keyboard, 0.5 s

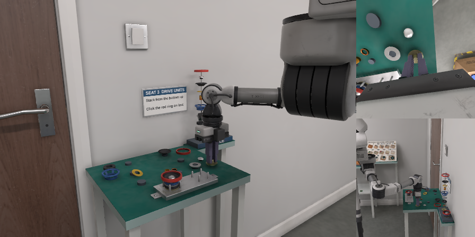R 110 329 819, 0 100 0, 83 0 55, 12. Base. Camera 354, 0 22 98, 100 2 0

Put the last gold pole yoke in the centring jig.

> a32 r39 s72 x3
